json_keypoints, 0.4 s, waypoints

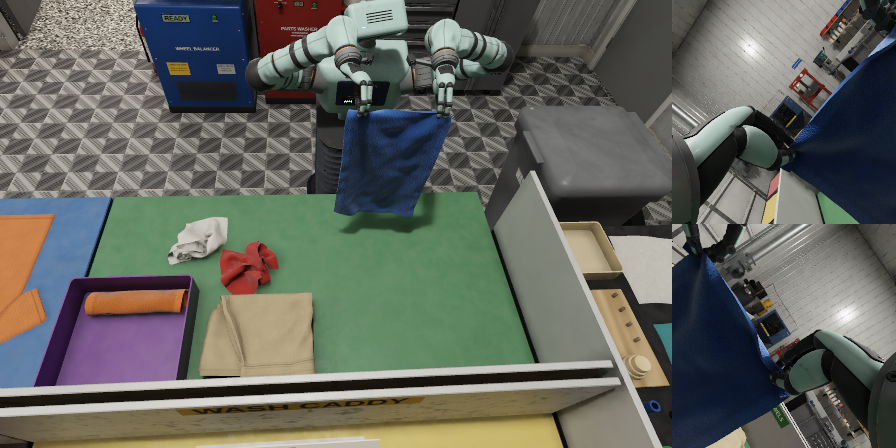R 600 -71 1323, 58 0 -82, 78 31 55, 3, tips 16 33 103, 17 49 105, 3 49 104. L 599 124 1320, 57 0 -82, -82 7 -57, 0, tips 10 -34 103, 18 -47 105, 3 -47 105. Base. Camera 1370 -202 1953, -58 7 -81, 5 100 5
{"right": {"points": [530.5, -70.4, 1421.6, 590.7, -74.3, 1317.3, 608.5, -67.2, 1329.7], "thumb": [15.6, 33.4, 102.8], "index": [17.1, 48.7, 104.6], "middle": [3.3, 48.9, 104.2]}, "left": {"points": [530.4, 124.1, 1419.1, 590.5, 124.6, 1314.7, 607.2, 123.3, 1326.3], "thumb": [10.1, -33.7, 103.3], "index": [17.8, -46.5, 104.5], "middle": [3.4, -46.8, 104.6]}, "base": [0.0, 0.0, 0.000]}

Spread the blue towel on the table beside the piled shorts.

{"right": {"points": [533.3, -76.6, 1420.2, 594.7, -79.6, 1316.6, 610.2, -73.4, 1327.6], "thumb": [13.9, 38.8, 100.9], "index": [17.7, 44.2, 103.2], "middle": [3.4, 47.7, 103.7]}, "left": {"points": [533.4, 118.0, 1418.6, 593.5, 119.1, 1314.3, 609.9, 117.7, 1325.7], "thumb": [13.2, -41.7, 100.3], "index": [16.9, -42.2, 102.6], "middle": [3.5, -44.0, 103.5]}, "base": [-1.5, 1.7, 0.006]}
